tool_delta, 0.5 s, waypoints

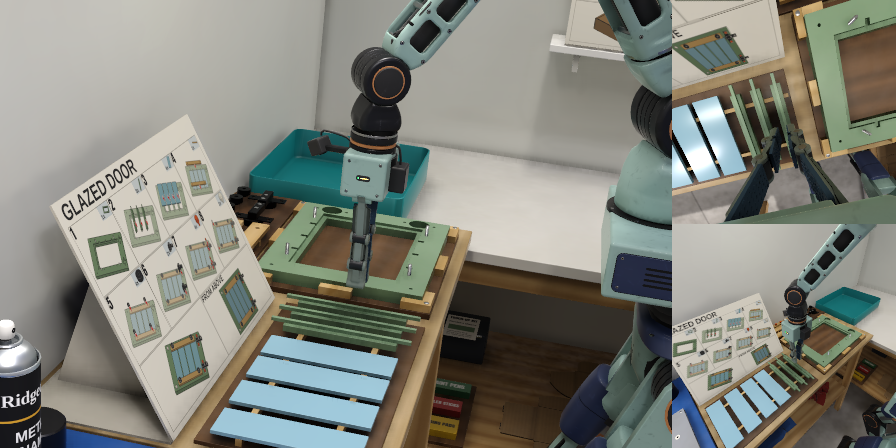R 88 606 1426, -1 100 0, 23 0 97, 13. Base. Camera 1534, 3 35 93, 100 -9 0

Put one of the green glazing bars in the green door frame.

R503504542
